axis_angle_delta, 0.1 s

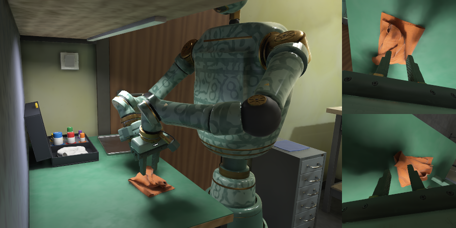R 386 -84 63, -15 45 -88, -45 77 46, 37. L 420 47 70, -9 -30 -95, 98 16 -14, 34. Base. Camera 764 761 404, -50 -85 -19, -86 50 3

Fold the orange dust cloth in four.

right position: 0.0 0.1 -0.3
left position: -0.1 0.0 -0.4
base: 0.0 0.0 0.0
